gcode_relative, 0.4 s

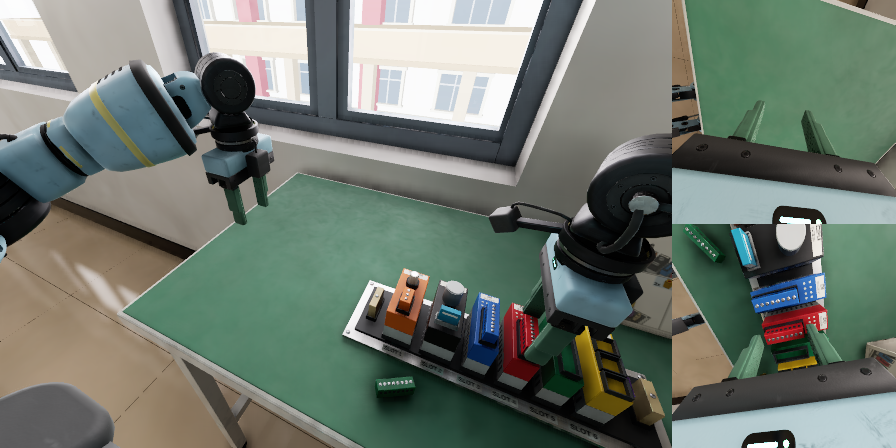R 516 -104 115, 0 2 -100, 100 -2 0, 61. L 550 359 147, 1 0 -100, 100 -1 1, 53. Base. Camera 219 36 439, 72 34 -60, 42 -91 0

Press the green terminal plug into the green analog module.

T1 G91 G1 X-22.9 Y35.5 Z34.0 A-0.3 B-0.2 C7.5 S36.8
